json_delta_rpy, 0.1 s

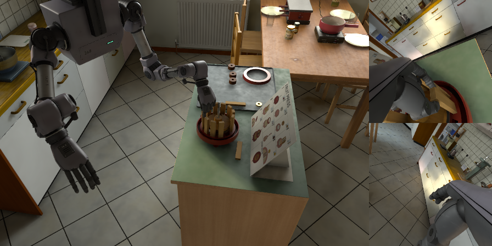R 592 -425 1182, 0 0 -100, 100 0 0, 96, tips 15 -12 123, 26 105 124, 5 106 125, -16 106 122, -40 102 103. L 503 257 954, 5 0 -100, -88 46 -4, 11, tips 14 -29 124, 22 -65 125, 5 -45 65, -12 -42 58, -28 -40 53. Base. Camera 1247 -609 1929, -53 52 -67, 72 70 -3

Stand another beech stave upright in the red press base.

{"left": {"position": {"x": 0.3, "y": 0.5, "z": -2.4}, "grip": 0.00}}
